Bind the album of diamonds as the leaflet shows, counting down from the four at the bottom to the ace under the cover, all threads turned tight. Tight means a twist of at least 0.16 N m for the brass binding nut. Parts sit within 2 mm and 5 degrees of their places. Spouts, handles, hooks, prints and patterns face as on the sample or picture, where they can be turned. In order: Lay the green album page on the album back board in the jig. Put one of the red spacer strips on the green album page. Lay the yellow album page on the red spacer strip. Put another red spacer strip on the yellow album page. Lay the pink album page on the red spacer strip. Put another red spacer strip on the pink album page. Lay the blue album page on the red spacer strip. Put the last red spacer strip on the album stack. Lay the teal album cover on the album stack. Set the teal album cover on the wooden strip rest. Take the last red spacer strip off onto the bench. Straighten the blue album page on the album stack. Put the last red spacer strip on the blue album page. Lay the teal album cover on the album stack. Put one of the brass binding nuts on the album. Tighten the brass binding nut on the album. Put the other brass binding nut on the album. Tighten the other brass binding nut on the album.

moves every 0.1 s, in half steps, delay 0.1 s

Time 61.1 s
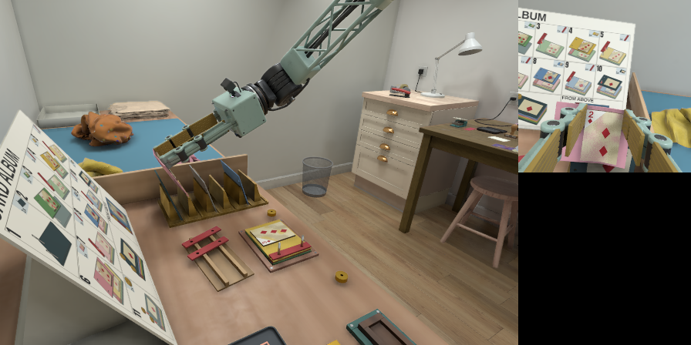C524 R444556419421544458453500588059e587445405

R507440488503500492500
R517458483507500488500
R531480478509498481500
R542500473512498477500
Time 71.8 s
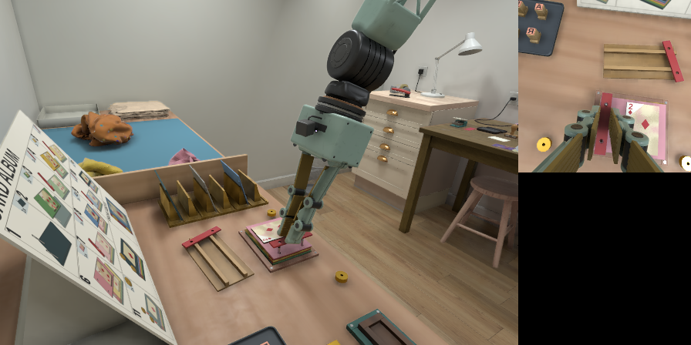C524 R515582378470594484452500588016e596401369

R500522500
R500520500
R500514500500502500500
hold
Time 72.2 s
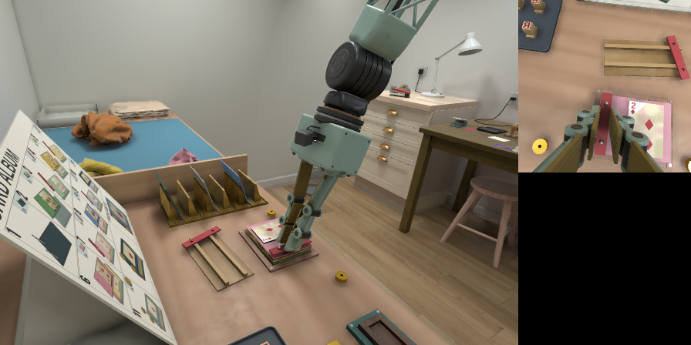C524 R515587378470594484452500588016e594404370

hold
hold
hold
R500500500500500500510
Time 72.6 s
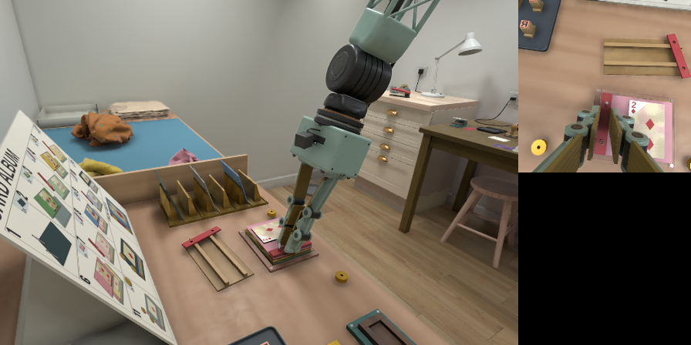C524 R515587378470594484453500588016e593405370

R500500500500500500509
hold
hold
hold
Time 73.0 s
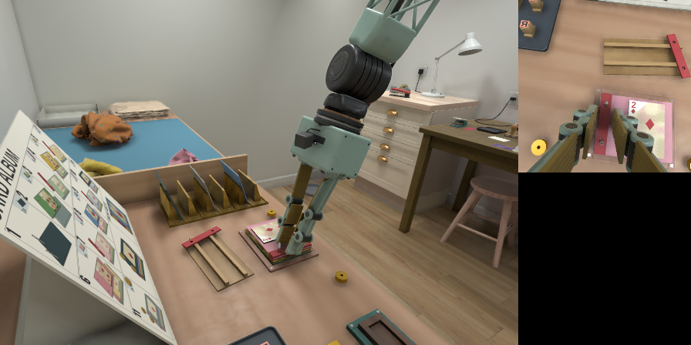C524 R515587378470594484453500588026e593405370

hold
hold
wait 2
R500482500
R499462502500500500540
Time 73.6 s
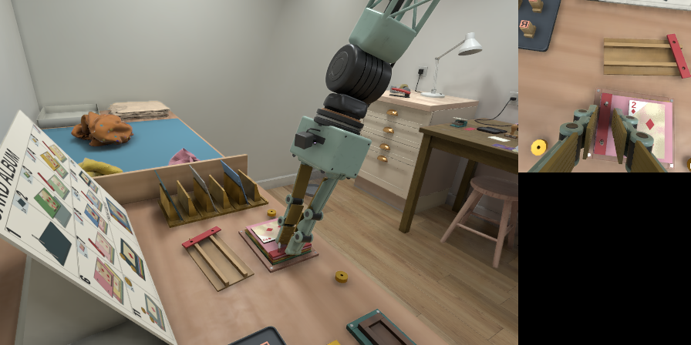C524 R515587378470594484453500588025e593405370

R496442509498500503540
R491440523495500506540
R481446546493500512540
R473458564489498519540
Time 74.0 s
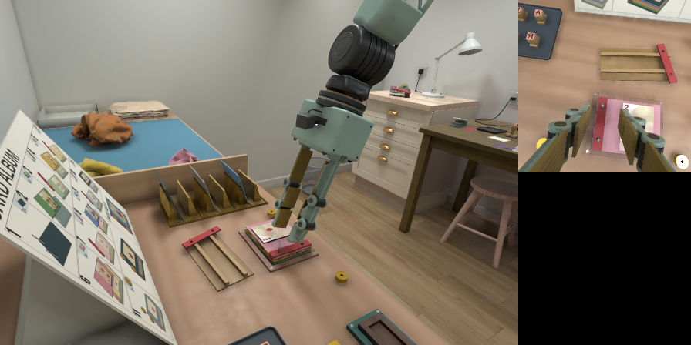C524 R514578380468593483453500588054e599399370

R463474582484498525540
R458482595483500530540
R456486601484500533540
R454486600482502534532
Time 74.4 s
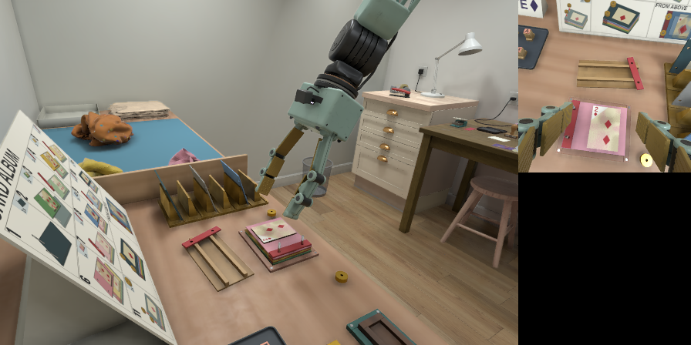C524 R508571396455586475452500588111e603401383

R454484600482502534500
R456484601482502534500
R456486601484502535500
R456486601484502535500
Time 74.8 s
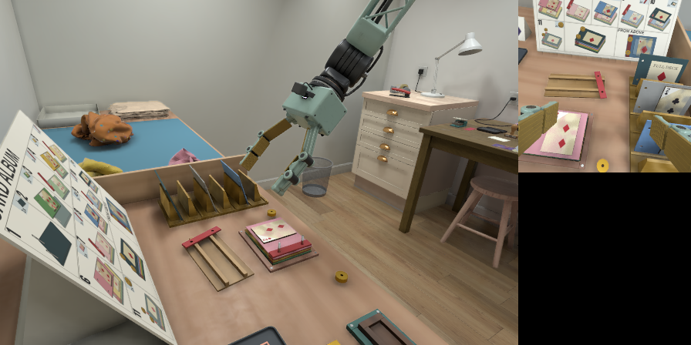C524 R499567415439572466452501588143e606412402

R457486600483502537500
R458486598482502534500
R462494583485502531500
R466502560490502525500
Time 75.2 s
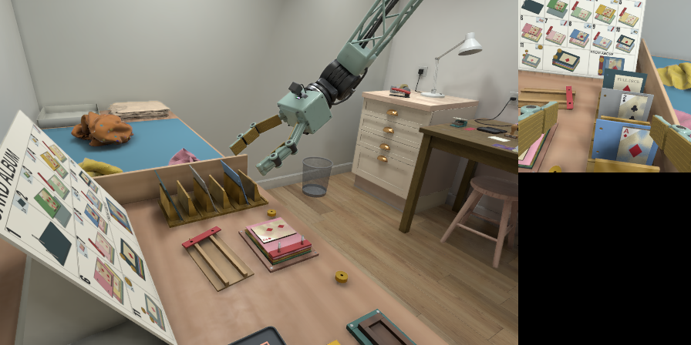C524 R490564436426553459452501588143e607428419

R475512531494504518500
R483514510
R491512499
hold
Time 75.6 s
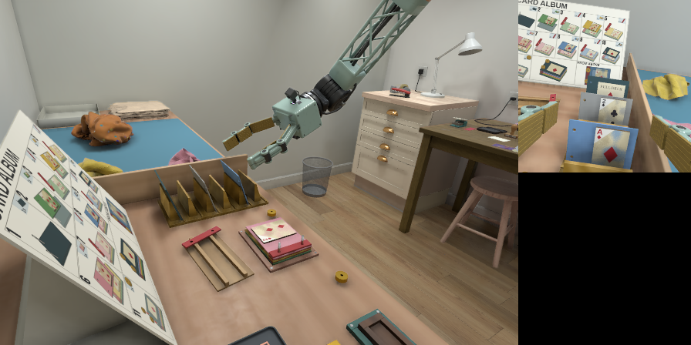C524 R485566444421543456452500587143e606440426

hold
hold
R497504500
R494508498
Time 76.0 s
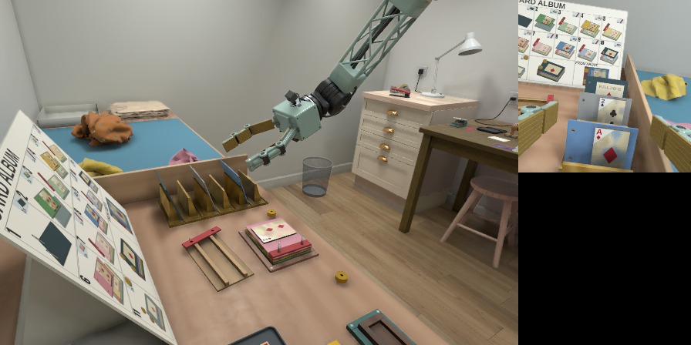C524 R484566443420542457453500588143e606441426

R491518496
R488524493
R486528492
R486526492
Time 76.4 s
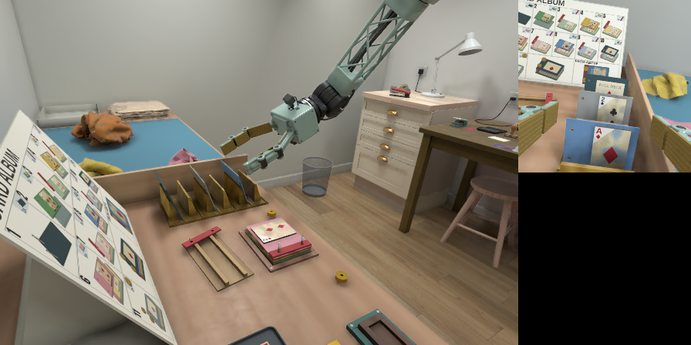C524 R483569443420542457453500588143e605443426

R489518495500502500500
R494510498
hold
R498502499
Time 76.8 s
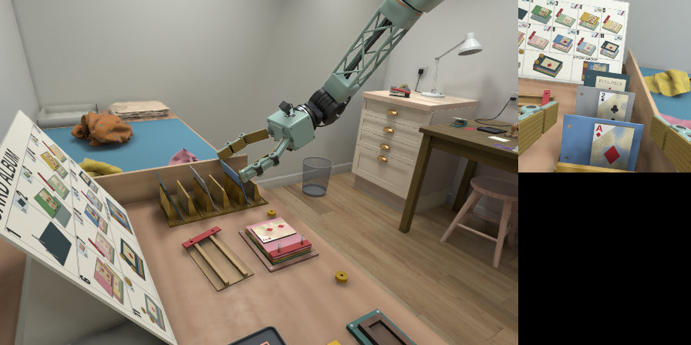C524 R481573441420542457453500588143e603447426

R498500499
R500500500500500500479
hold
hold
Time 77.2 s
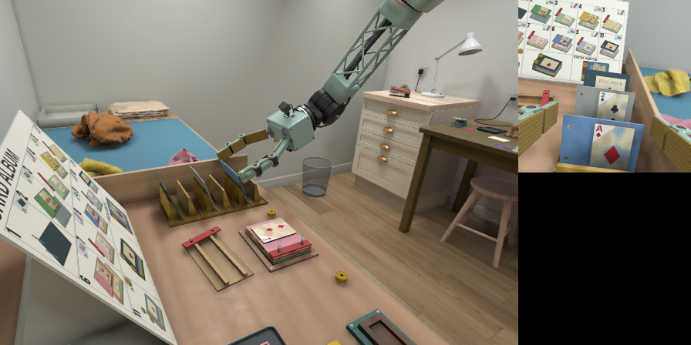C524 R480573441420542458453500588143e602447426

hold
hold
hold
hold
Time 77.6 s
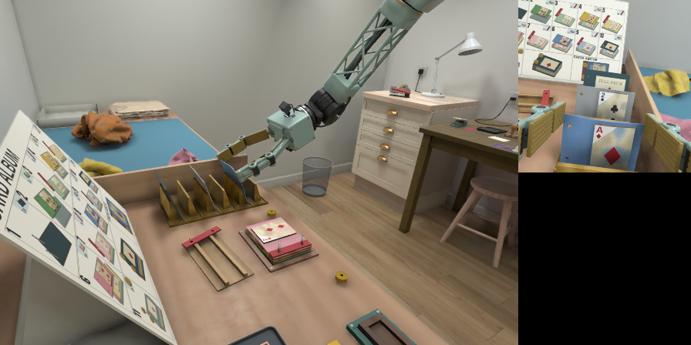C524 R481573442420542458453500588124e603447426

hold
R498490499
R497476498
R494446495
R492426497
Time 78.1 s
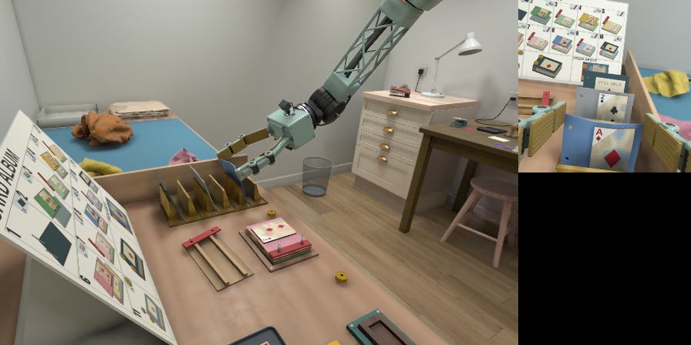C524 R480571441420542458453500588122e603445425

R492414494
R493418492501500496500
R496432485503498492500
R501448478505498489500
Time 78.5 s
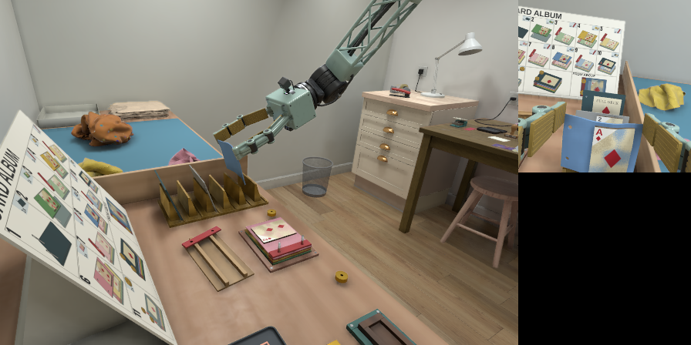C524 R479556440420543458454500589122e605433421

R505472469509498484500
R509490460510500480500
R514508451514500473500
R519524447517500470500
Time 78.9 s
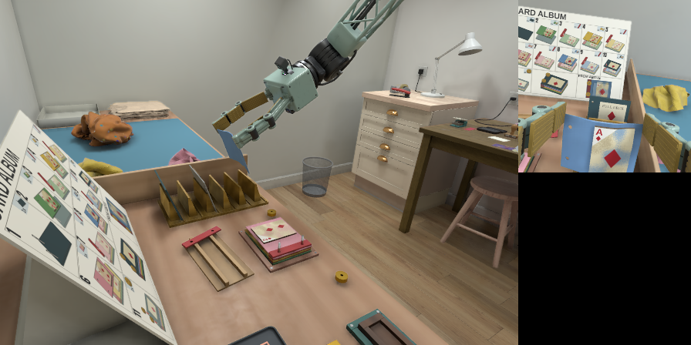C524 R480548434425553460453500588122e607421413

R520532443518498466500
R520536443519498464500
R521536441520500463500
R522534439520500463500
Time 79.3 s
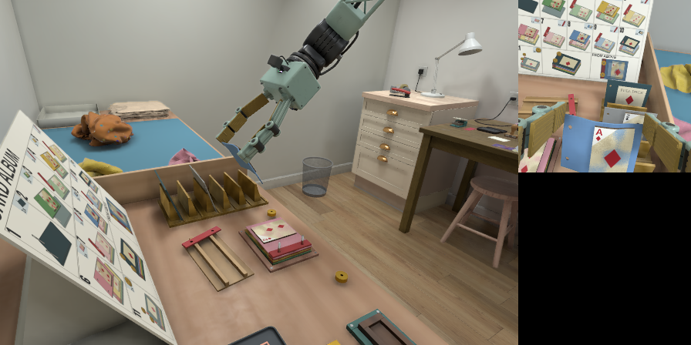C524 R484554423438571467453500588122e604412400

R524536440520500463500
R521538441520498463500
R521536441520498463500
R521536441520500463500
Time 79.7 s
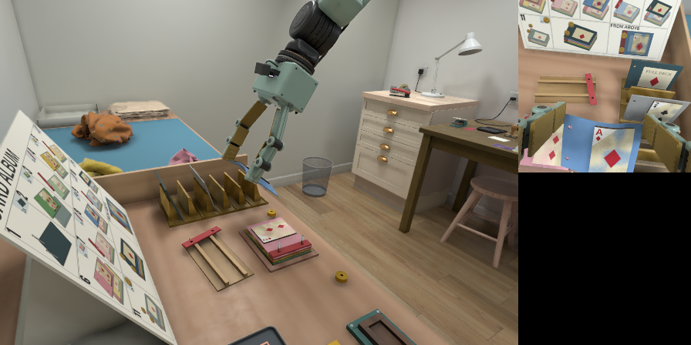C524 R488562411457587477453500588122e599407387

R522538439519500464500
R522538439519500464500
R521538441520500463500
R521538441520498463500
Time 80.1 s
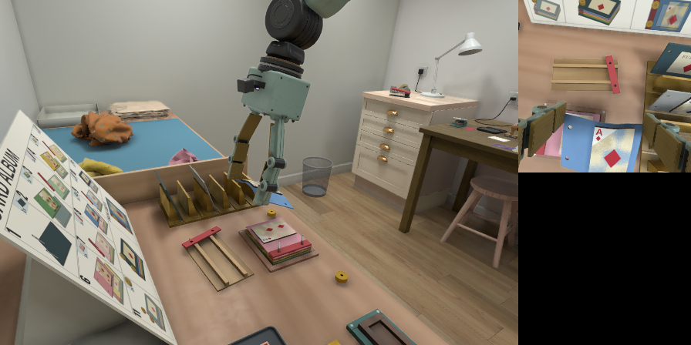C524 R493569399479597488453500588122e592409373

R521538444520498465500
R520536448518500469500
R514532461515500476500
R510530475510500483500
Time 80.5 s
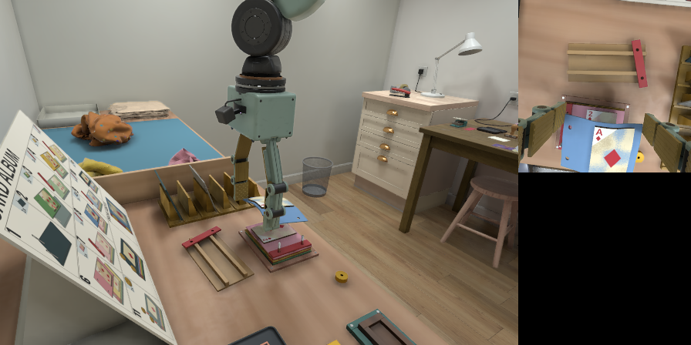C524 R497576386503600502453500588122e580417358

R505522489504500491500
R502514497
R501508498
hold
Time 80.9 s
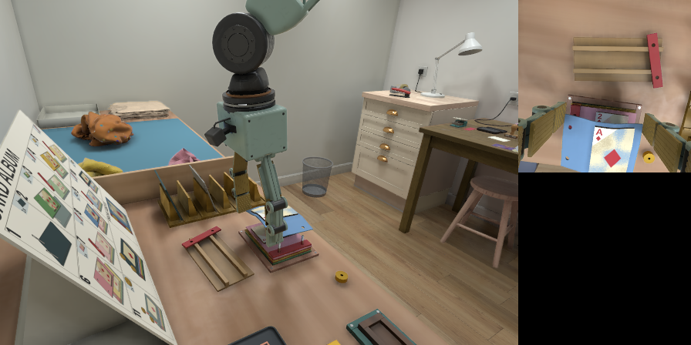C524 R498580384509599505453500588122e578420356

hold
hold
R500502500
R500506500
R501512498
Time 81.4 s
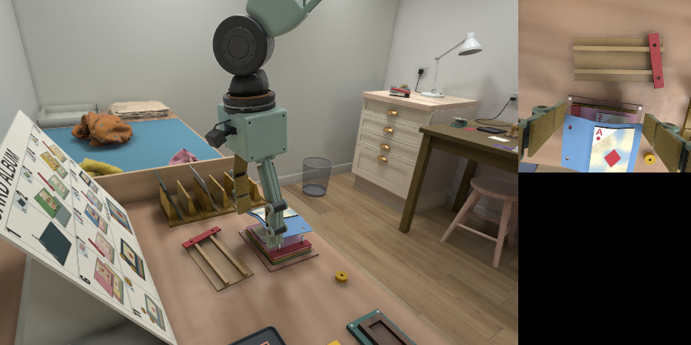C524 R498581384509599505452500588122e578421357

R501516496500498500500
R500516497
R500514500
R500512500
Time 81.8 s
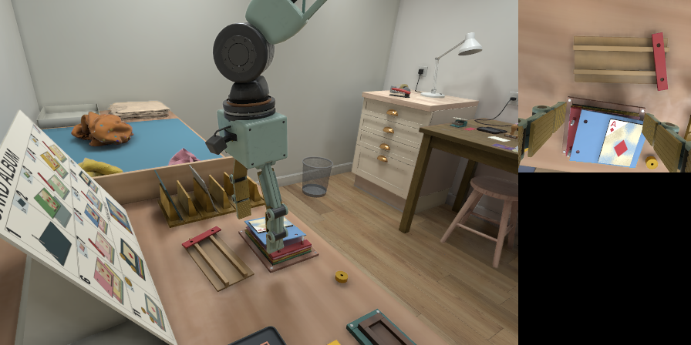C524 R498584384509599505452500588122e577422356

R500514500
R500518500
R500522500
R500520500
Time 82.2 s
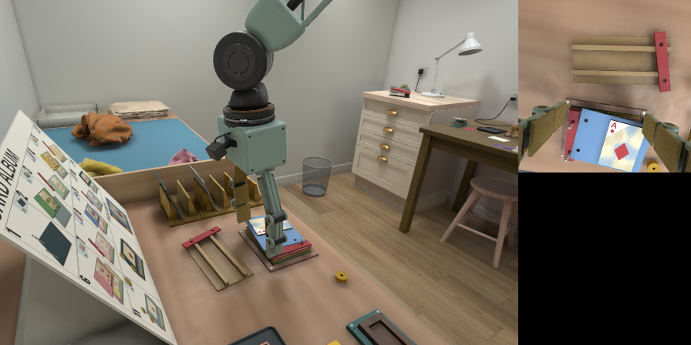C524 R498587384509599505452500588122e576424357

R500514500
hold
hold
hold
